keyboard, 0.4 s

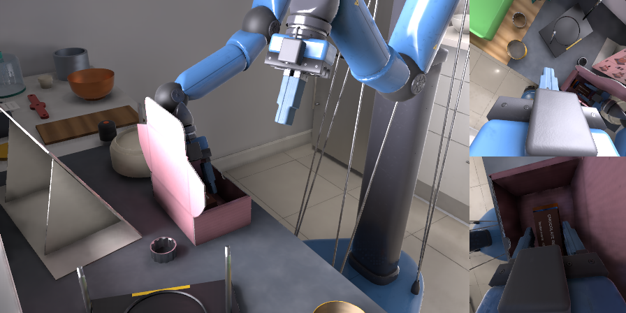R -88 570 858, 26 87 -41, -85 0 -53, 59. L 77 289 651, -25 89 -38, -84 0 55, 0. Base. Camera 1421, 0 48 87, 100 1 0

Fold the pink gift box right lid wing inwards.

R> d1 r10 w1 L> a8 w4 i1 e3 l1 z33
